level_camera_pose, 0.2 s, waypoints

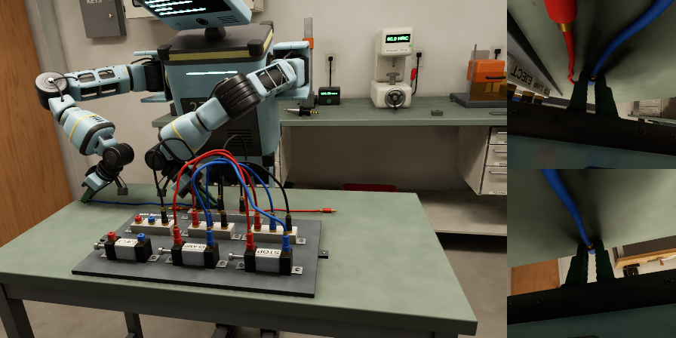R -574 463 1090, -69 71 15, -21 0 -98, 12. L -152 463 1002, 69 71 -14, 20 0 98, 12. Base. Camera 478, -2 34 94, 100 6 0
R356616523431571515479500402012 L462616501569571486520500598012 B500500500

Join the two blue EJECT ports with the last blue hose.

R356608520431571515479501402000 L462606503565576491513500599000 B499500500
